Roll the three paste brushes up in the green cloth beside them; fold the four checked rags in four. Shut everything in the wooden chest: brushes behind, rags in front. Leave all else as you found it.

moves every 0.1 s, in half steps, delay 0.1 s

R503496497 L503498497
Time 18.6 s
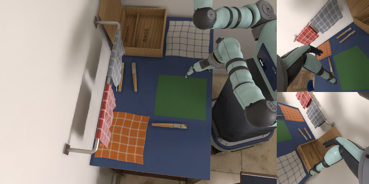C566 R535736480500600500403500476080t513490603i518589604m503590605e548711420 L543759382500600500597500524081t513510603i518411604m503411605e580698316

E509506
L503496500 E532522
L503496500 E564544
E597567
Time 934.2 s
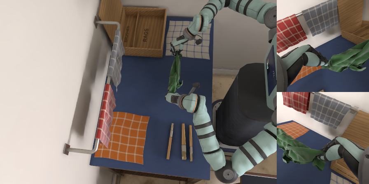C566 R522784422495590458401500513000t512532606i519541605m503541606e591768495 L515784366506591542599500487000t513464606i519460605m507457607e564766278

hold
hold
R502498500
hold
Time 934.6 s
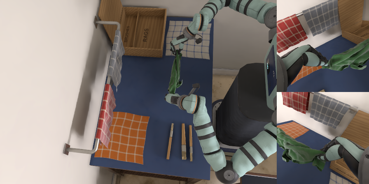C566 R522784423495591458401500513000t512532606i519541605m503541606e592768495 L515784365506591542599500487000t513464606i519460605m507457607e564766278

hold
R502496502 L504498498
R503496506 L501498494
R503498508 L501496492
R503498506 L501496494
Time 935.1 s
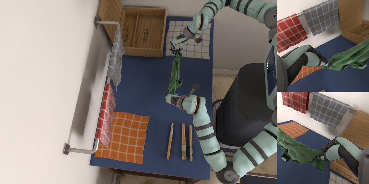C566 R522784424495591458401500513000t512532606i519541605m503541606e592768496 L515784364506591542599500487000t513464606i519460605m507457607e565766277

R502496504 L501498496
hold
hold
hold
R504496501 L501496496
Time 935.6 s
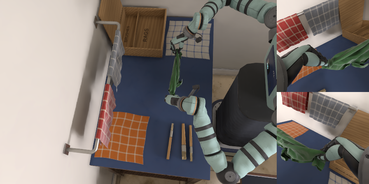C566 R522784424495591458401500513000t512532606i519541605m503541606e593767496 L515784364506591542599500487000t513464606i519460605m507457607e565766276

R505496505 L501496494
R503498508 L503496494
R503498506 L503496494
R502496504 L501498496
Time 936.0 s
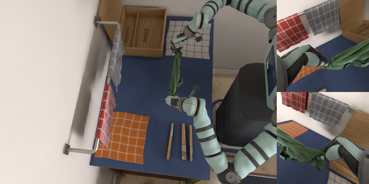C566 R523784426495590458401500513000t512532606i519541605m503541606e594767497 L515784362506590542599500487000t513464606i519460605m507457607e566765275

hold
hold
L502496500
hold
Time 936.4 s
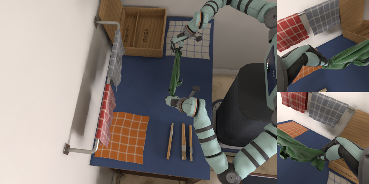C566 R523784426495591458401500513000t512532606i519541605m503541606e594767497 L515784362506591542599500487000t513464606i519460605m507457607e566766275

hold
hold
L502496498
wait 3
R502498502 L501496496
R503498506 L501496494
R503496508 L501498494
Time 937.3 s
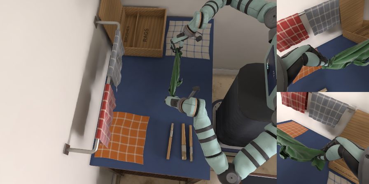C566 R523784426495591458401500513000t512532606i519541605m503541606e594767497 L514784362506590542599500487000t513464606i519460605m507457607e566765275

R503496506 L503498494
L501496494
hold
R504498501t502516495i498492496
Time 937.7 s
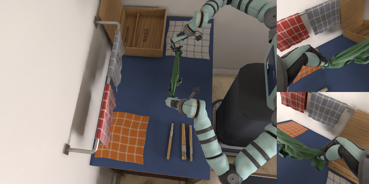C566 R523784427495590458401500513000t512532606i519541605m503541606e595767498 L514784361506590542599500487000t513464606i519460605m507457607e566765274

Rt502518494i498490496m501495497
R502496502t503521493i498488495m501494497
R502496504t503523491i498487494m501493496e499508496 L504498498
R503496506t503525490i498485493m501492495 L503498494
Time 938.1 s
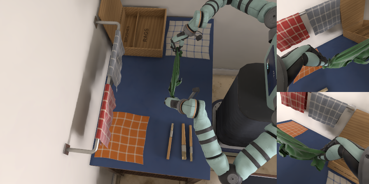C566 R523784427495590458401500513000t512533606i518542605m503541606e595768498 L514784361506590542599500487000t513464606i519460605m507457607e567765274

R503496506t503520493i498488495m501493497 L501496492
R503496508t503520492i498487494m501493496 L501496492
Rt503522491i498485493
Rt504524490i499484493m502492495
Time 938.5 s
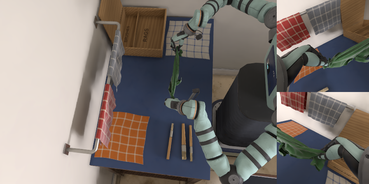C566 R523784429495590458401500513000t511534605i517543606m502541606e596768498 L514784359506590542599500487000t513464606i519460605m507457607e567765273

Rt504525489i498483492m502491495
hold
hold
R502496504 L501496496
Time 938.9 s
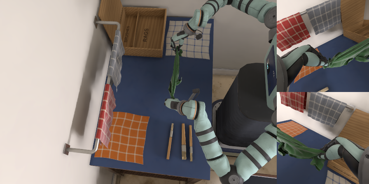C566 R523784429495590458401500513000t512535605i519542606m502540605e596768498 L514784359506590542599500487000t513464606i519460605m507457607e567765273

R503496506 L501496494
R503496508 L501496492
R503496510 L501498492
L501498492
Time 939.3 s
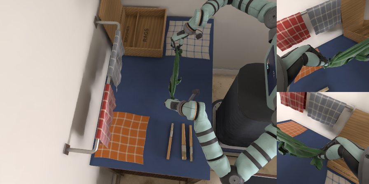C566 R523784430495590458401500513000t513535605i519542606m502539605e597768499 L514784358506590543599500487000t513464606i519460605m507457607e568765272

hold
hold
hold
R503498506 L501496494
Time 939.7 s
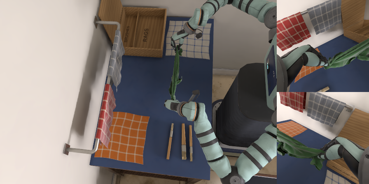C566 R523784430495590458401500513000t513535605i519542606m502539605e597768499 L514784358506590543599500487000t513464606i519460605m508456608e568765272

R503496510 L501496492
R503496510 L501496490
R503496510 L501496490
hold
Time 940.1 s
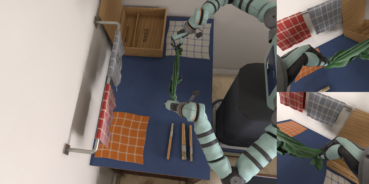C566 R523784431495590458401500512000t513535605i519542606m502539605e598767500 L514784357506590542599500487000t513464605i519460605m508456608e569764271

hold
hold
hold
hold
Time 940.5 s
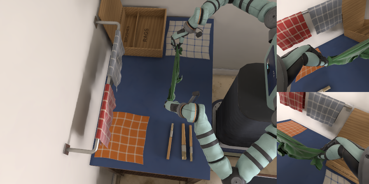C566 R523784432495590458401500513000t513535605i519542606m502539605e598767500 L514784356506590542599500487000t512464605i519460605m508456608e569764271

hold
hold
R502506502 L502506498
R502518500 L502518500
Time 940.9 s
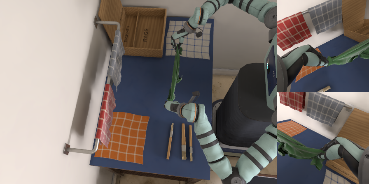C566 R523784432495590458401500513000t513535605i519542606m502539605e598768500 L514784356506590542599500487000t512464605i519460605m508456608e569765271

R502532498 L502534502
R501546496 L502548502
R501556496 L502558504
R501562496 L503562506
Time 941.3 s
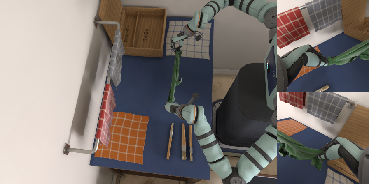C566 R523793431495590458401500513000t512535605i519542606m502539605e600774498 L514793357506590542599500487000t512464605i519460605m508456608e571771272

R501564494 L503562506
R501562494 L503562506
R501560494 L502562504
R499556496 L502558504
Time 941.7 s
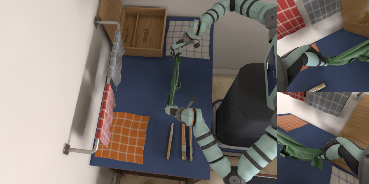C566 R523808430495591458401500513000t512535605i519542606m502539605e603782495 L514808358506591542599500487000t512464605i518461605m508455608e574780274

R498550496 L499552504
R494542497t502522491i497485493m502494497 L495544505
R490534501t501516494i498489495m502496498 L490536503
R488528502t501514495i498490496m502497498 L486528502
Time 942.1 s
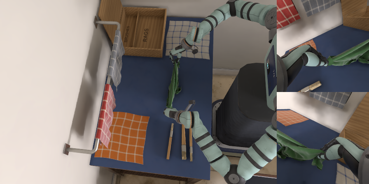C566 R522819429495591458401500512000t512535605i519543606m502539605e604788492 L513820359506591542599500487000t512464605i518462604m508455608e576785277

R486526502t501514496 L486526502
R486524502 L486526502
R484520502 L486524502
R482516502m500494498 L482518502
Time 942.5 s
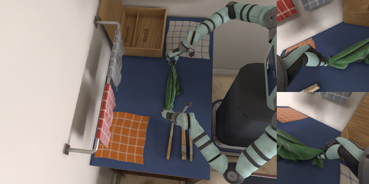C566 R518825429495591458401500512000t513535606i519543606m504541606e603790490 L509826360506590542599499487000t512464605i518462604m508455608e576788279

R482512502t501514495 L480516503
R480510503 L480514503
R482510502t501515495 L482512502
R484510502 L484512502
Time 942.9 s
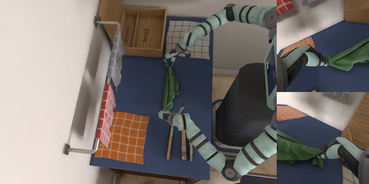C566 R513829430495591458401500512000t513535606i519543606m503540606e600791487 L504831360506591542599500487000t512464605i518462604m508455608e574789283

R488506504 L490508501
R494502503 L494504499
R498498500
L500496500
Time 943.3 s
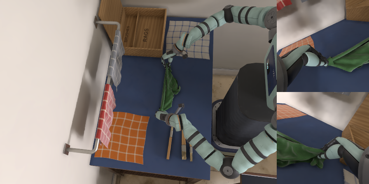C566 R511831431495591458401500513000t513535606i519543606m503540606e599791486 L502833361506591542599500487000t512464605i518462604m508455608e573789284

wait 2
R502498500
Rt501508498i498495498m500501499
Rt500492500i499512501m500515500
Rt500479500i500520501m500523501
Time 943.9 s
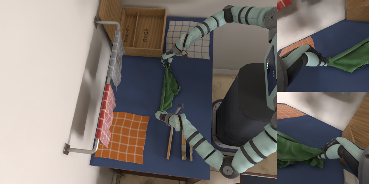C566 R511831430495591458401500513000t513535606i518546606m503544606e599791486 L502833361506591542599500487000t512464605i518462604m508455608e573789284

Rt501479499i499521499m501524499
Rt500481498i499516498
Rm500508499
hold
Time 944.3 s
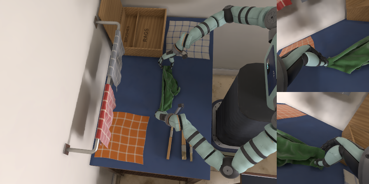C566 R511831431495591458401500513042t513512605i517567605m504567605e599791486 L502833361506591542599500487000t512464605i518461604m508455608e573789284

Rt500498500i500501500
hold
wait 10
R502492500
R502486502
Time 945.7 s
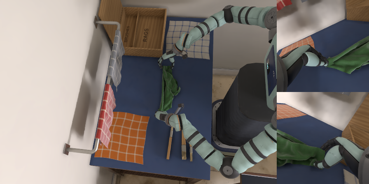C566 R511831430495591458401500513045t513510604i517568605m503568606e599791486 L502833361506591542599500487000t512464605i518461604m508455608e573789284

R502478504
R502472504
R503468506
R503466508
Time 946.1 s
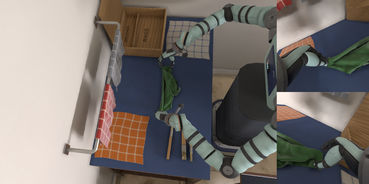C566 R511825432495591458401500513045t513510604i517568605m503568606e599788488 L502833361506591542599500487000t512464605i518461604m508455608e573789284

R505466505502500500500
R508464501
R515462494506500499500
R523462489510500499500
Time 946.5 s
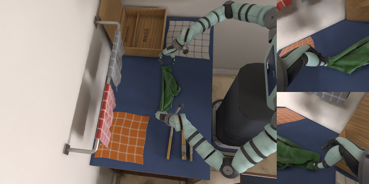C566 R512819432495591459401500513045t513510604i517568605m503568606e598785490 L502833361506591542599500487000t512464605i518461604m508455608e573789284

R530462484512498498500
R536460479514498498500
R534462480514500498500
R530466482512500498500
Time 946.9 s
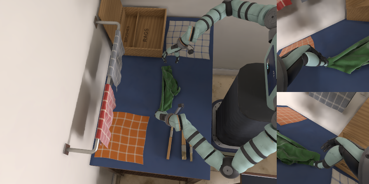C566 R519810428496595470401499513045t513510604i517568605m503568606e596781492 L502833361506591542599500487000t512464605i518461604m508455608e573789284

R525474487510500497500
R517482490506500497500
hold
hold
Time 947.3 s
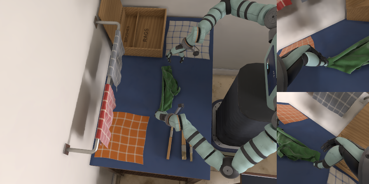C566 R523807426496597474401500513045t513510604i517568605m503568606e595779492 L502833361506591542599500487000t512464605i518461604m508455608e573789284

hold
R503498492t500506500i500495500m500494500
R506502481502502500500
R508508469502504500500i500495500
